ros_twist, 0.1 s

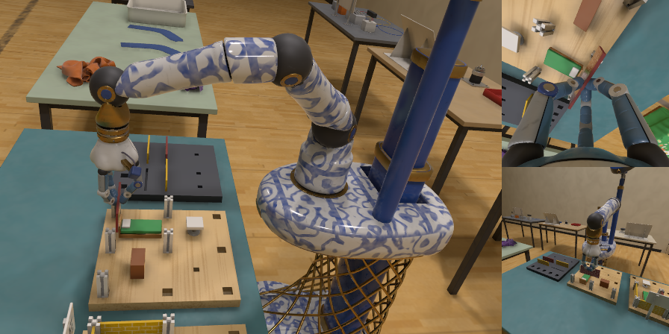R 576 151 128, -2 -1 -100, 100 0 -2, 1, tips 0 -11 146, 5 4 145, -6 5 144. Base. Camera 497 920 692, -22 -83 -51, -98 17 15

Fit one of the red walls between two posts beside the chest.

twist: {linear: {x: 0.038, y: 0.208, z: 0.015}, angular: {x: 0.00, y: 0.07, z: 0.04}}
gripper: {position: 0.000}
thumb: {thumb_x: 0.000, thumb_y: 0.000, thumb_z: 0.000}
index: {index_x: 0.000, index_y: 0.000, index_z: 0.000}
middle: {middle_x: 0.000, middle_y: 0.000, middle_z: 0.000}
cmd_vel: {linear: {x: 0.000, y: 0.000}, angular: {z: 0.00}}
